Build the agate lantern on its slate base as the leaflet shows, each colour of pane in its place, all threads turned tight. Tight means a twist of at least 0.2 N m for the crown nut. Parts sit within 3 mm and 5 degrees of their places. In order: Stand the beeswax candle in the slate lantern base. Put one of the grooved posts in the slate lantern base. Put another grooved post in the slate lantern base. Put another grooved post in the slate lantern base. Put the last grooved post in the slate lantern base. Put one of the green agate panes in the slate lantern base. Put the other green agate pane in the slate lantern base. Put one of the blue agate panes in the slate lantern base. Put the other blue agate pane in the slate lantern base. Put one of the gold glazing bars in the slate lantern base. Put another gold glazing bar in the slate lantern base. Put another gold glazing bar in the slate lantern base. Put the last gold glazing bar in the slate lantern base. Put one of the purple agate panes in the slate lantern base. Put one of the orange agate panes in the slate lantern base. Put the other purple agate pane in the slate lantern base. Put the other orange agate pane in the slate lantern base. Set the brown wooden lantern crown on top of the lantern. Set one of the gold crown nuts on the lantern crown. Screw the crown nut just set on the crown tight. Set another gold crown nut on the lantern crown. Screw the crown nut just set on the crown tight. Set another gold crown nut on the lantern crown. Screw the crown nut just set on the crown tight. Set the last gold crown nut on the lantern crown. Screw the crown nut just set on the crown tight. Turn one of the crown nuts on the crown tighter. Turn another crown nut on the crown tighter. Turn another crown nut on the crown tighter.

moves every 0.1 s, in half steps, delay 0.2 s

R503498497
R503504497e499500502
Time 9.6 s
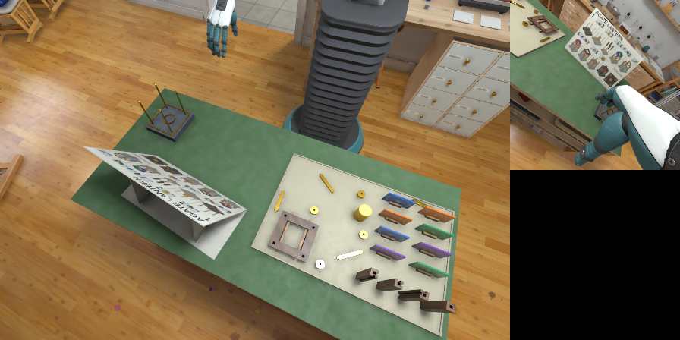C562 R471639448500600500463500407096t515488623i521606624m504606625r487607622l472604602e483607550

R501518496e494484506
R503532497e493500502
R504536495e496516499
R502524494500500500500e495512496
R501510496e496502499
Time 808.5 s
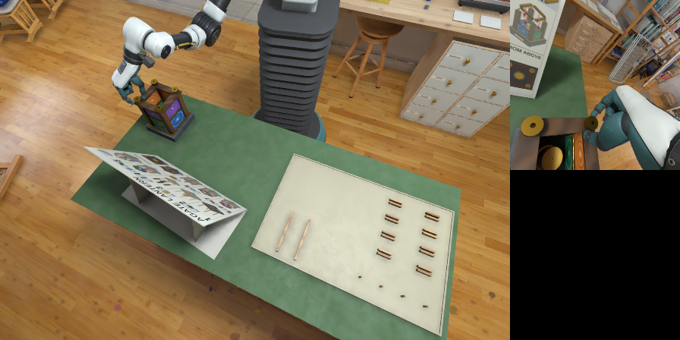C562 R387664410499600499416498445017t514523625i517565626m507545570r490541562l479540556e446650486

Rt495509499i505492499
Rt504511499i498490498
Rt510512499i493487497
Rt511508500i493490497
hold
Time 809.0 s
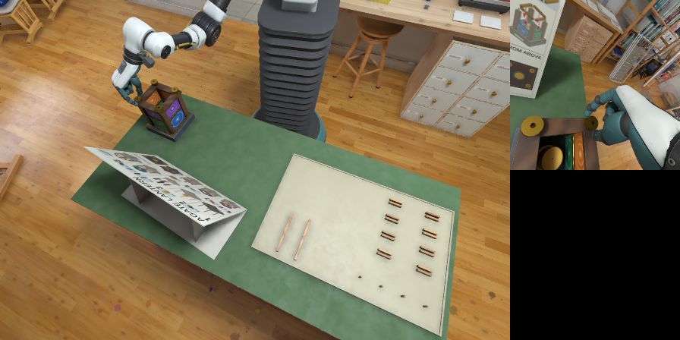C562 R387664410499600499416498445003t501532624i530556625m507545570r490541562l479540556e446650486

Rt510507499i494491496
Rt511508498i494491496
Rt512508498i494491496
Rt512509497i494490495
Rt513511497i495489496
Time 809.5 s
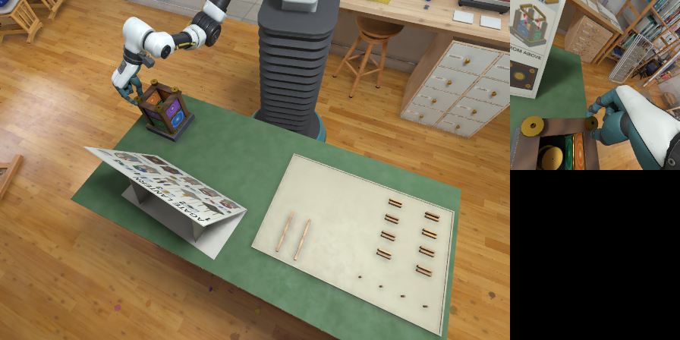C562 R387663410499600498416498445005t504531625i526557626m507545570r490541562l479540556e446650486

Ri495489496
Rt510513497
Rt504500499i497500499
Rt502497499i499503499
Rt501496499i500505499
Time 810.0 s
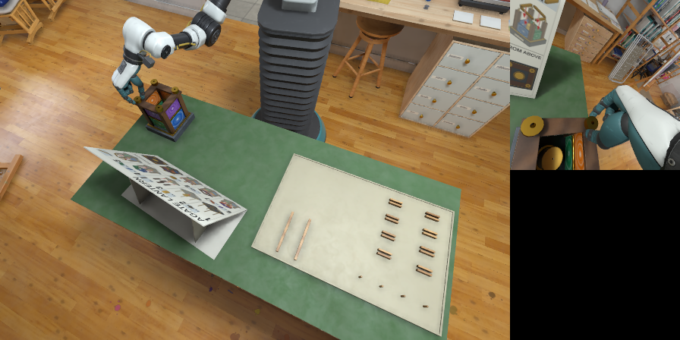C562 R387664410499600498416498445011t513527625i517561626m507545570r490541562l479540556e446650486

Rt498497500i502503500
Rt492499500i507501500
Rt487504500i512496500
Rt486507500i513493500
Rt492508500i508492500
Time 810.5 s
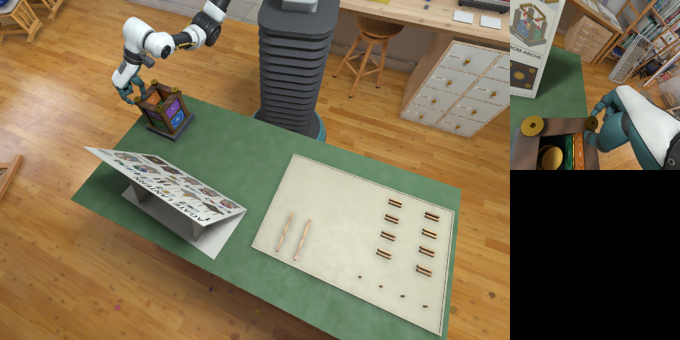C562 R387664410499600499416498445017t512523624i518566626m507545570r490541562l479540556e446650486

Rt500510500i500491499
Rt508512499i494488497
Rt510512498i493487496
Rt511507499i494491497
hold
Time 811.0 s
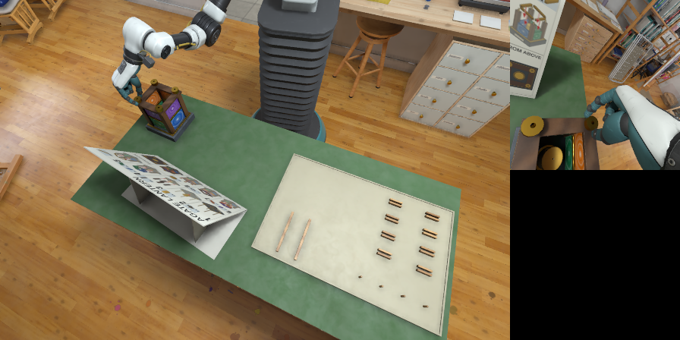C562 R387664410499600499416498445002t501533624i529556626m507545570r490541562l479540556e446650486

Rt511507499i494491496
Rt512508498i494491496
Rt512509498i493491496
Rt513510497
Ri495489496
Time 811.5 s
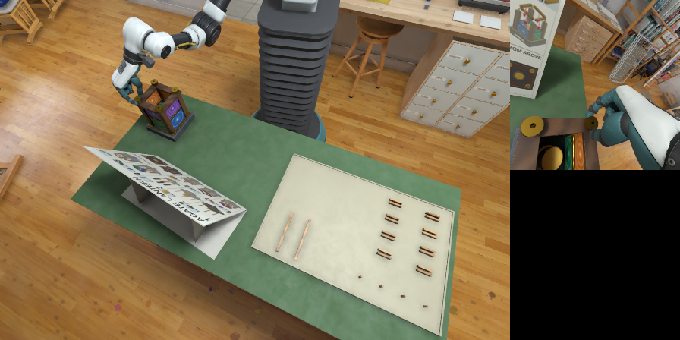C562 R387664410499600498416498445006t505530624i525557626m507545570r490541562l479540556e446650486

Rt510513496i496488495
Ri498488496
Rt503499500i498502500
Rt501496500i500505500
Rt500496500i501504500
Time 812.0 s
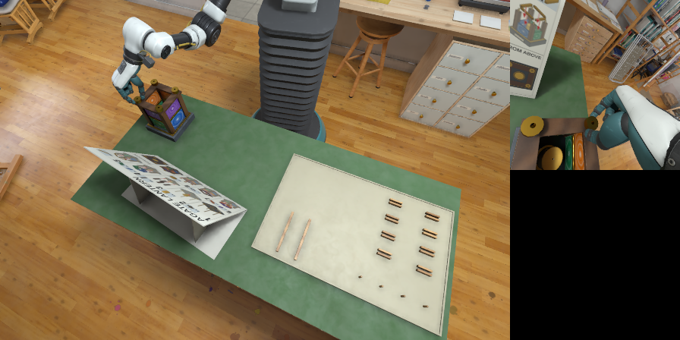C562 R387664410499600498416498445011t514527625i516561626m507545570r490541562l479540556e446650486

Rt495498500i505502500
Rt489502500i511498500
Rt485506500i513494500
Rt489508500i511493500
Rt497509500i503492499
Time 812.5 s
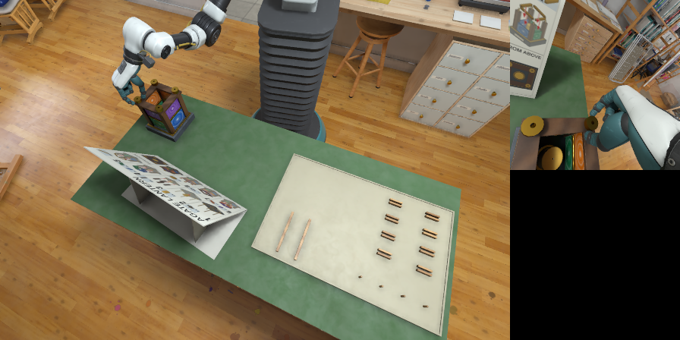C562 R387664410499600499416498445016t510523625i521565626m507545570r490541562l479540556e446650486

Rt505511499i496489497
Rt509512498i492487496
Rt511508499i494490497
hold
Rt511507499i495491496
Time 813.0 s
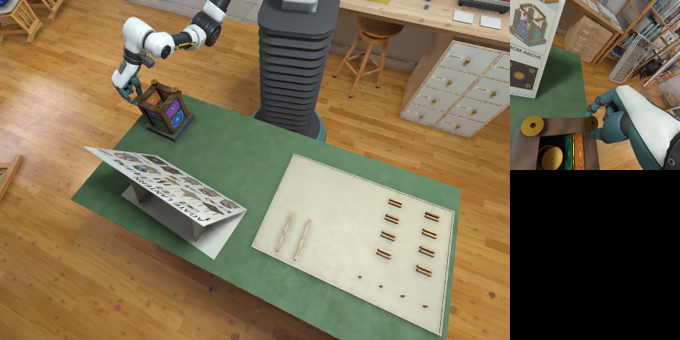C562 R387664410499600499416498445002t502533625i529556626m507545570r490541562l479540556e446650486

Rt512508498i494491496
Ri493491496
Rt512509497i493490495
Rt512511497i494490496
Rt511512497i495489496
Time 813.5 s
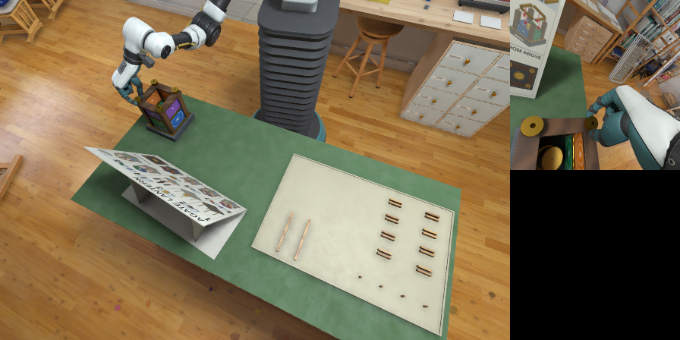C562 R387664410499600498416498445007t505530625i525558626m507545570r490541562l479540556e446650486

Rt510513496
Rt504500500i497501500
Rt502497500i499503500
Rt500496500i499504500
Rt497497499i503503499
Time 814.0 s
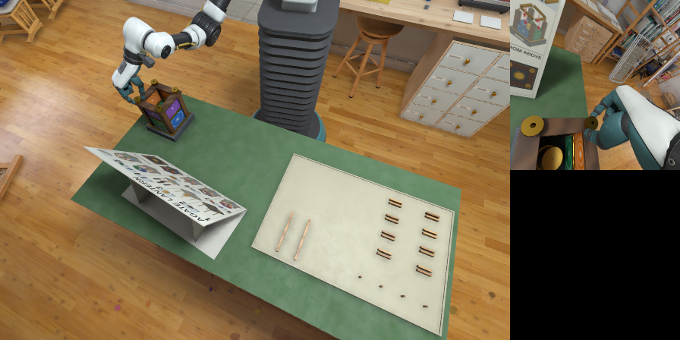C562 R387664410499600498416498445011t515527625i516561626m507545570r490541562l479540556e446650486

Rt491500499i509500499
Rt486504500i513496500
Rt487507500i513494500
Rt493508500i506493500
Rt502510499i499490498
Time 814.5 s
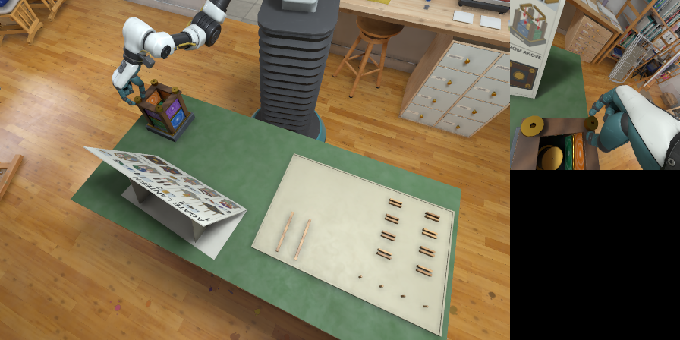C562 R387664410499600499416498445015t507524624i524564626m507545570r490541562l479540556e446650486

Rt508512499i493487497
Rt510512499i493487497
Rt511507500i494491497
Rt511507499
Rt511507499i494491496
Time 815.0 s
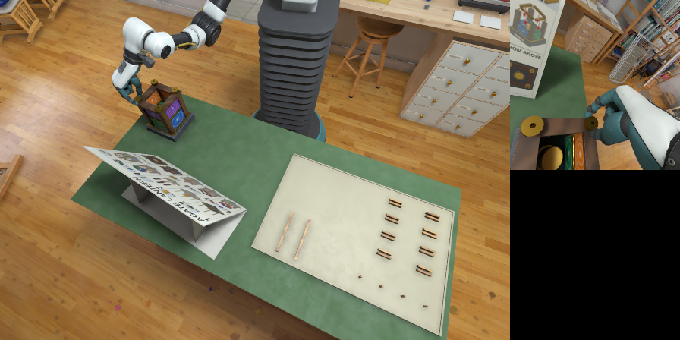C562 R387664410499600498416498445002t502533624i528555626m507545570r490541562l479540556e446650486

Rt512508498i494491496
Rt512509497i493491495
Rt513510497i494490495
Ri495489496
Rt510513497i497488496
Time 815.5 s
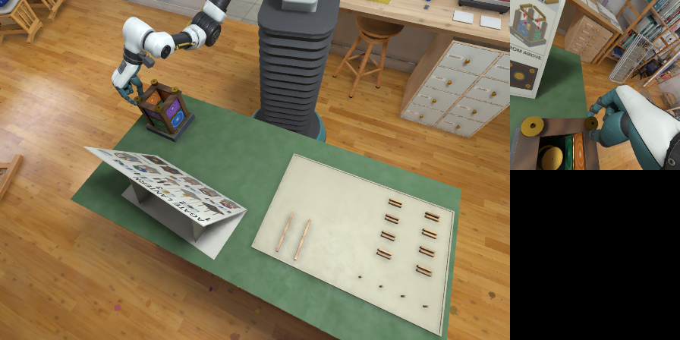C562 R387664410499600498416498445008t506529625i523559626m507545570r490541562l479540556e446650486

Rt508514496
Rt503509497i500491497
Rt501500499i500500499
Rt501495500i500505500
Rt501496500
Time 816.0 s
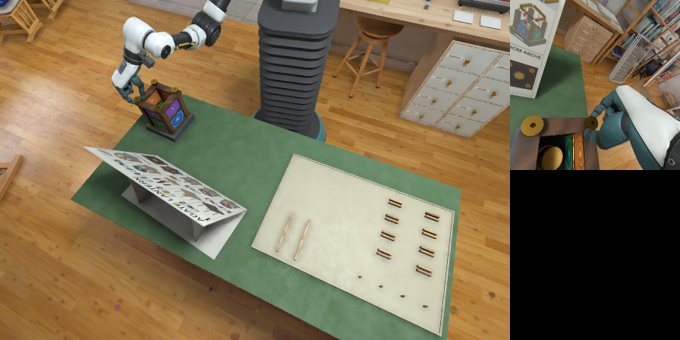C562 R387664410499600499416498445011t515527625i516561626m507545570r490541562l479540556e446650486

hold
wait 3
Rt500502500i500502499m500500502r500500502l500500501
Rr500498503l500499503
Rr500499503
Rt500505500i500496500m499499503r500499502
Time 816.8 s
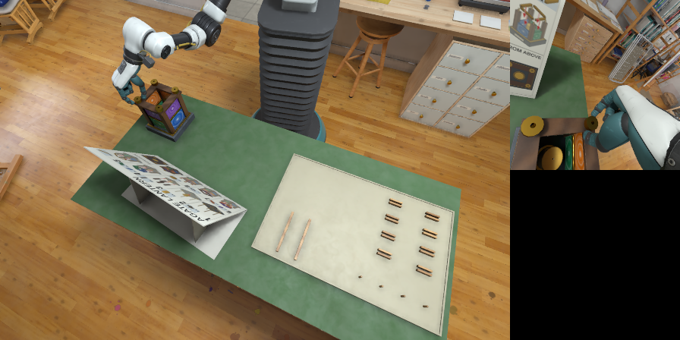C562 R387664410499600499416498445018t515523624i516566626m507545570r490541562l479540556e446650486

Ri499496500l500500501
Rt500505500r500500501
Rt499500500i500495500m500500501
Rt500499500
Ri500497500
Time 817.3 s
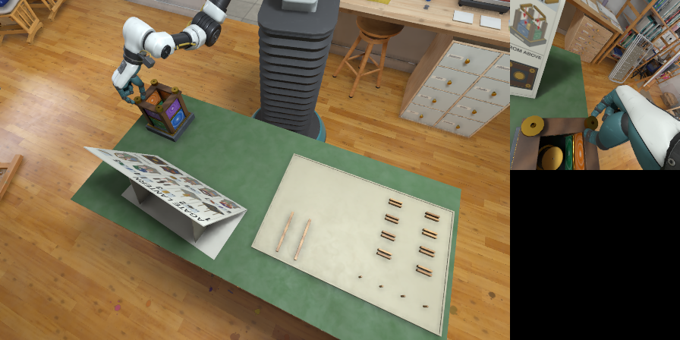C562 R387664410499600499416498445013t515526625i515564625m506544574r490540566l479539559e446650486

R501498502t500507499i500497499r500500499
Rt501513497i501493497m500500497r500500497l500500498
Rt501516496i502490496l501500497
Rm500500497r500500497
Rt500513497m500500497r500500497l501501497
Rm500500497r500500497
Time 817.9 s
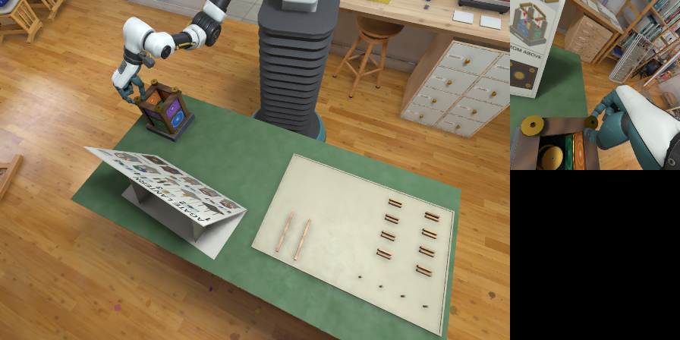C562 R387664410499600499416498445010t516528624i516562625m506544572r490540563l479539557e446650487

Rm500500497r500500497l500500498
Rm500500497r500500497l500500498
hold
Rm500500497r500501497l500501498
hold
Rm500500497l500501498
hold
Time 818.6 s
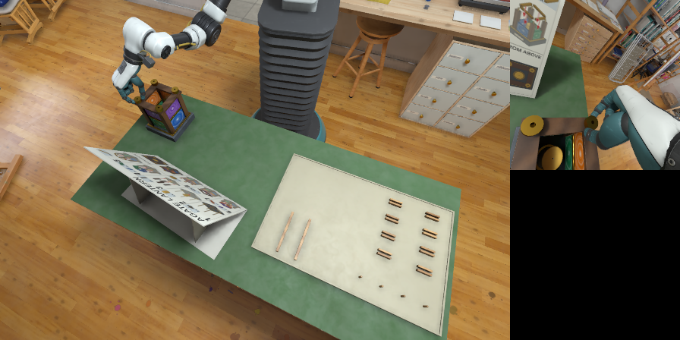C562 R387664410499600499416499445011t516527625i516562625m506544566r490540558l479540553e446650487

Rm500501498r499501499l500501499
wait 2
Rt501506498i501495498m500499502r500499501l500499501
Rt500496500i500504500m500499503r501499502l500499502
Rt498495500i501505500m500499503r501499503
Rt493497500i506503500m500500503r500500503l501500502
Rt488502500i512498500l501500502
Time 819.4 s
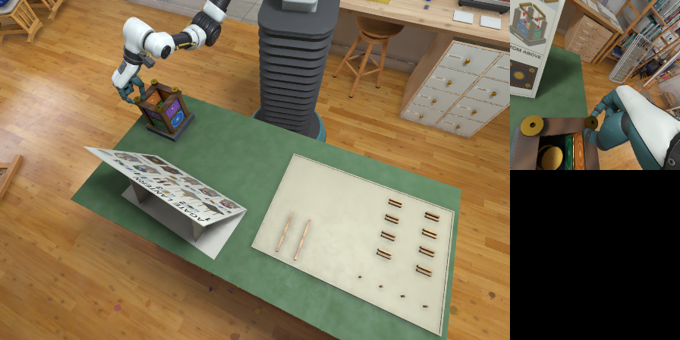C562 R387664410499600499416498445013t516525624i516563625m506544565r490541558l478541553e446650487

Rt486507500i514494500m500500502r500500502
Rt490508500i510492500
R504496501t498509500i502491499m500500502r500499502l500500501
Rt506511499i495489497
Rt510513499i492487496
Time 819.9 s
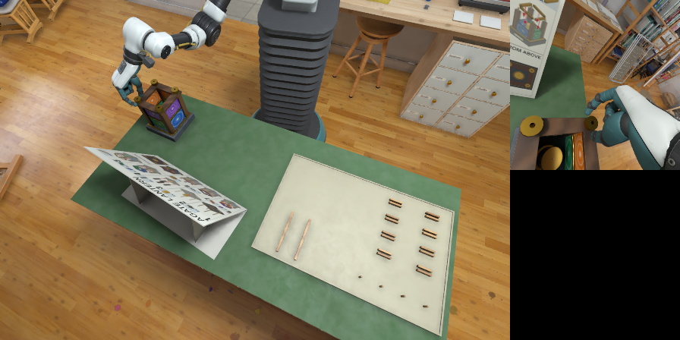C562 R387664410499600498416498445007t500530625i532559625m506544568r491540561l479541555e445650487

Rt511508499i494491497
Ri494492497l500499501
Rt512508498i494492496
Rt512508498i493492496m500500501r500500501
Rt512509498i493491496
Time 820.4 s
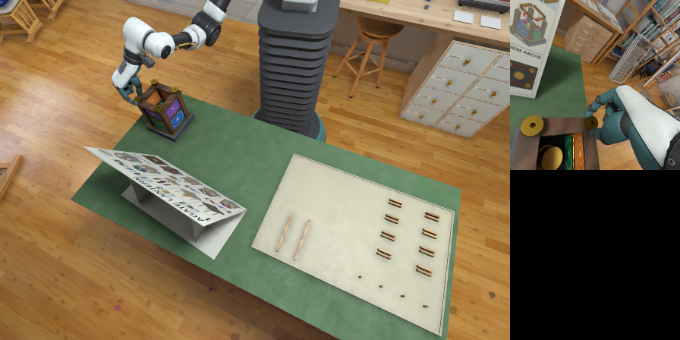C562 R387664410499600498416498445003t503532625i528556625m506544570r490540562l478540556e446650486

Rt513510497i494491496
Rt513512497i495490496
Ri496489496
Rt509514496
Rt504500500i497501500
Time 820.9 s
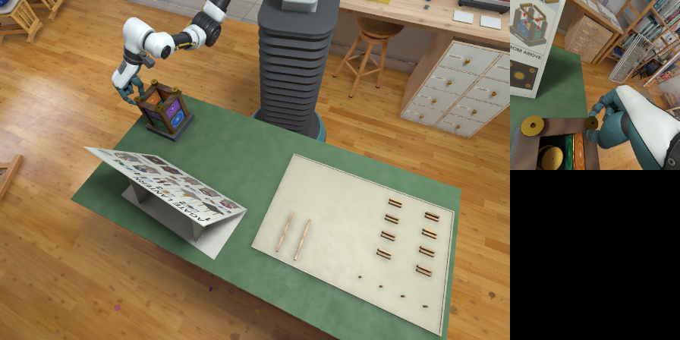C562 R387664410499600498416498445010t512527625i519561625m506544570r490540563l478540556e446650486

Rt503496500i499504500
Rt501496500i499505500
Rt496497499i504503499
Rt489501499i510500499
Rt484505500i514495500
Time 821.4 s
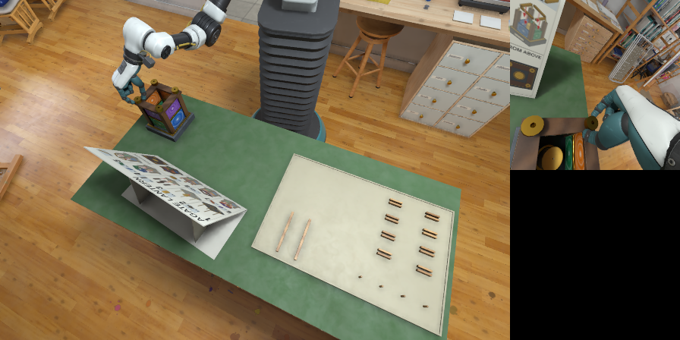C562 R387664410499600499416498445016t517524625i515565625m506544571r490540563l478540556e446650487

Rt486508500i513493500
Rt494509500i506492500
Rt503511499i497490498
Rt509513499i492487497
Rt511508500i493490497
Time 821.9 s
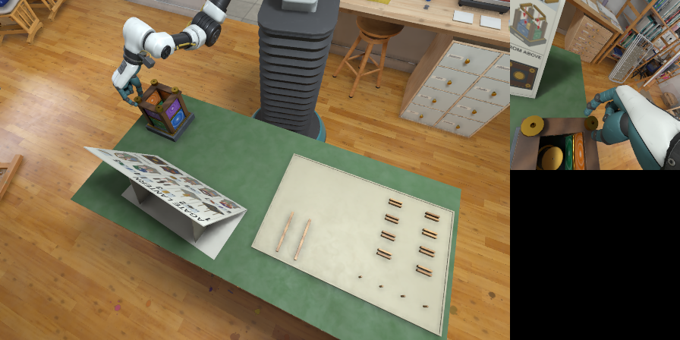C562 R387664410499600499416498445005t500531625i531558625m506544571r490540563l478540556e446650486

Rt511507499i495491497
Rt511508499i495492496
Rt512508498i494492496
Rt512509497i493492495
Rt513510497i494491496
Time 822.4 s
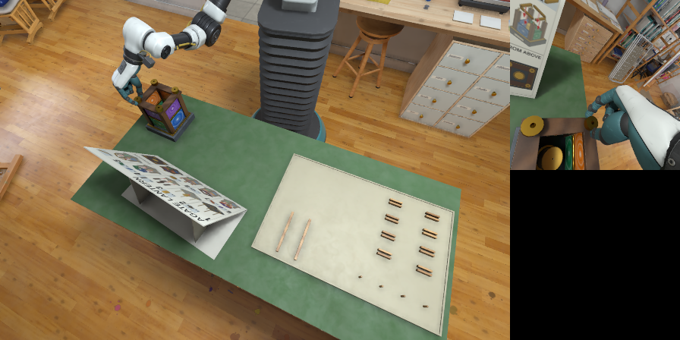C562 R387664410499600498416498445004t504531625i527557625m506544571r490540563l478540556e446650486

Rt512511497i494490496
Rt512513497i495489496
hold
Rt505500500i497501500
Rt503498499i499503500
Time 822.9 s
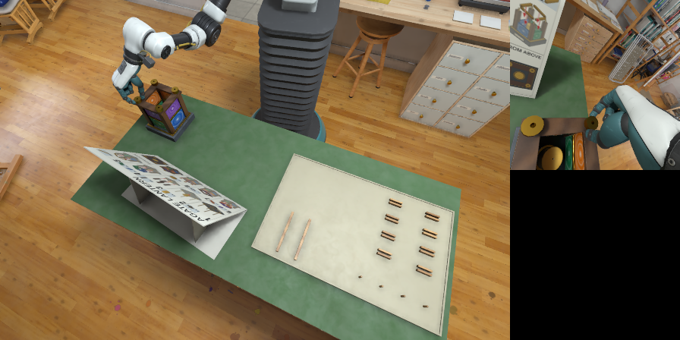C562 R387664410499600498416498445010t513527625i517561625m506544571r490540563l478540556e446650487

Rt502496499i499505500
Rt498497499i501504499
Rt491499500i507501500
Rt485503500i513497500
Rt485507500i515493500
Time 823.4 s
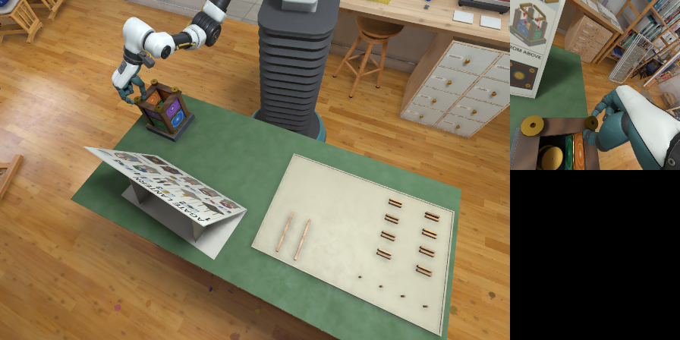C562 R387664410499600499416498445017t516523624i516566625m506544571r490540563l478540556e446650487

Rt491508500i509492500
Rt500510500i501491499
Rt508512499i494488497
Rt510513499i492487496
Rt511508500i494491497
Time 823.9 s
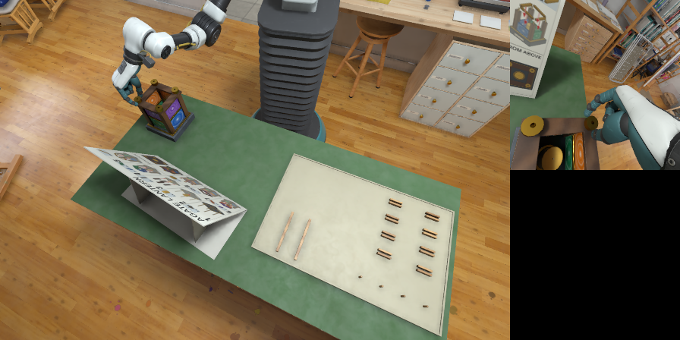C562 R387664410499600499416498445003t501532625i530556625m506544571r490540563l478540556e446650486

Rt511507499
Rt511508498i494492496
Rt512508498
Rt512509497i493491495
Rt513510497i494491495
Ri494490496
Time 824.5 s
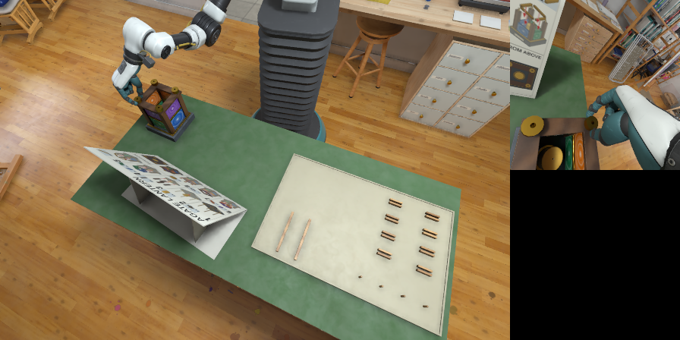C562 R387664410499600498416498445005t505531625i525558625m506544571r490540563l478540556e446650486

Rt511512497
Rt510513497i498489496
Rt504498500i498502500
Rt503495500i499505500
R502496501500500500500t501496500i500505500
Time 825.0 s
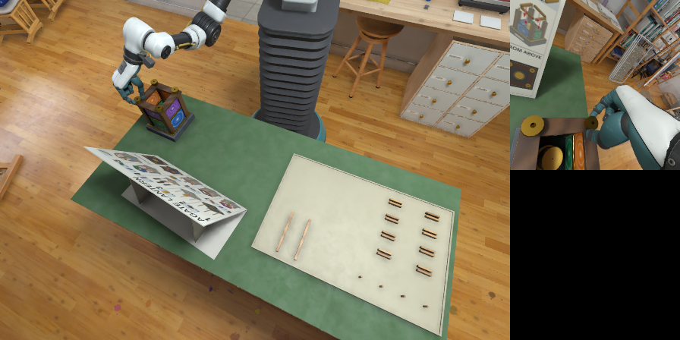C562 R387664410499600499416498445010t512528625i517561625m506544571r490540563l478540556e446650487

Rt495498500i505503500
Rt490502500i511498500
Rt486506500i513494500
R503496503t489508500i510492500
Rt497509500i503492499
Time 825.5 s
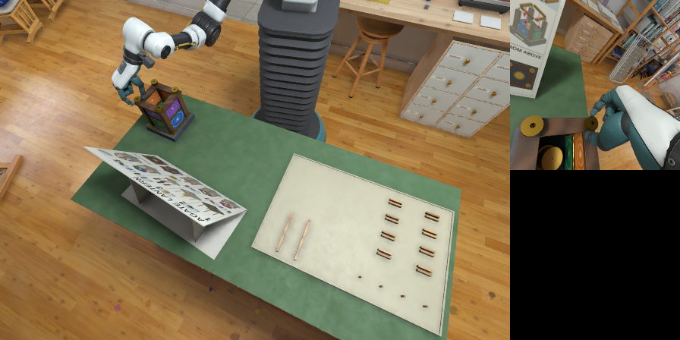C562 R387664410499600499416499445016t510524625i522566625m506544571r490540563l478540556e446650486

Rt505511499i496490497
Rt511513498i493488496
Rt511507499i494491497
hold
hold
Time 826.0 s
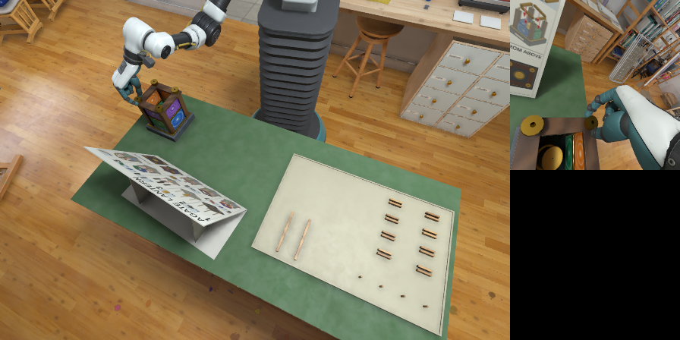C562 R387664410499600499416499445001t502534625i529556624m506544571r490540563l478540556e445650487

hold
Rt510507499
Rt511507499i495492496
hold
Ri495492496
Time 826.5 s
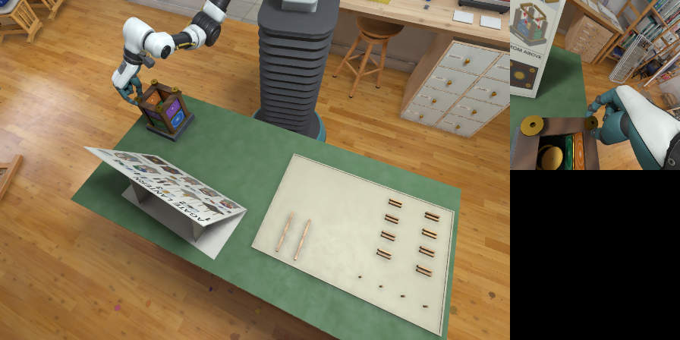C562 R387664410499600498417498445002t503533624i528556625m506544571r490540563l478540556e445650487

hold
Rt501499500i499502500
Rt500496500i502504500
Rt499495500i503504500
Rt498497500
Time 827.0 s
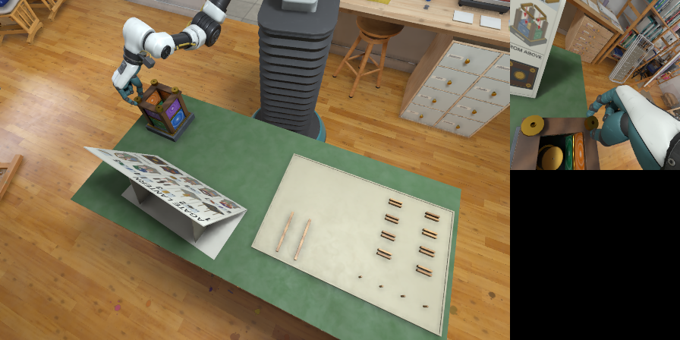C562 R387664410499600499417499445006t504531624i526559625m506544571r490540563l478540556e445650487

Rt497500500i503500500
Rt496503500i503498500
Ri503497500
Rt500505500i501495500
Rt505508500i497492499
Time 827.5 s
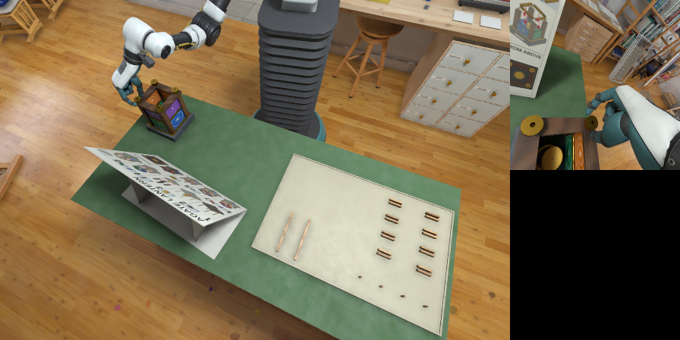C562 R387664410499600499416499445009t500529624i531561625m506544571r490540563l478540556e445650487

Rt509511499i493488497
Rt510511499i492488496
Rt511507500i494491497
Ri495492497
hold
Rt510507499
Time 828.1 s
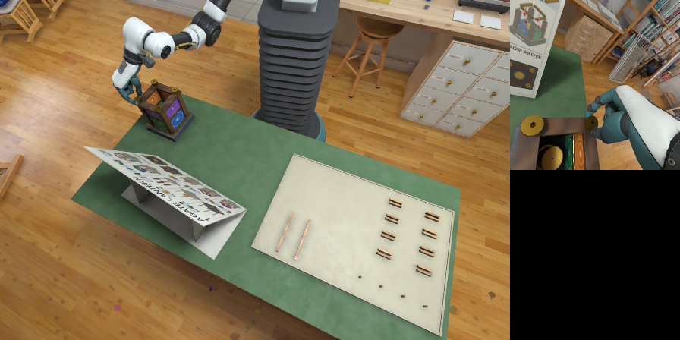C562 R387664410499600499416499445001t502534625i528556625m506544571r490540563l478540556e445650487

hold
hold
Ri495492496
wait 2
Rt505507499i498493497
Rt501500500i502500499
Rt497496500i504503500
Rt499495500i501505500
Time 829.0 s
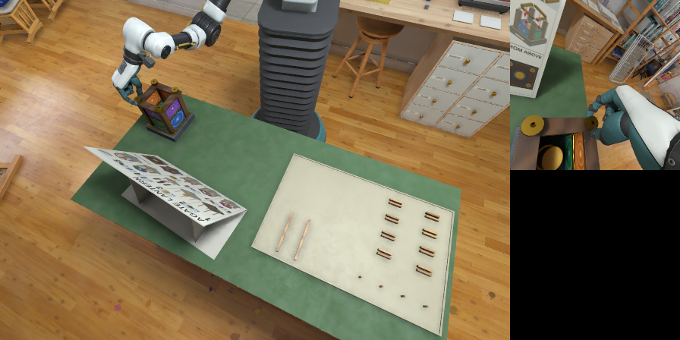C562 R387664410499600499417499445003t503533624i527557625m506544571r490540563l478540556e445650487

Rt504493500i496506500
Rt510493500i490507500
Rt513494500i488505500
Rt499501500i501500500
Rt501501500i498502501m500500502r500500501l500500501
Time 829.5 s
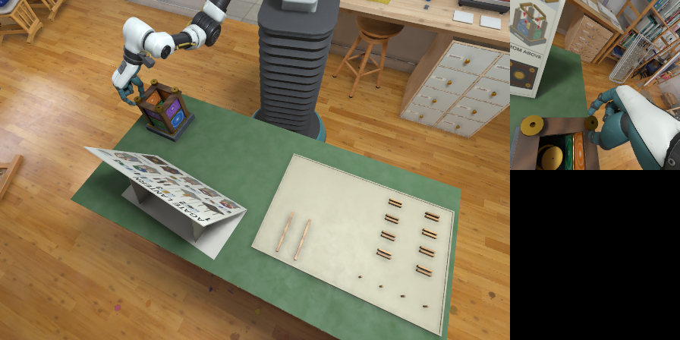C562 R387664410499600499416499445014t508525624i523565625m506544571r490540563l478540556e445650487

Rt504501500i497503501m500499504r500500502l501499503
Rt507500500
Rt505496500i496505500l500500502
Rt501496500i498504500r500501501l500500501
hold
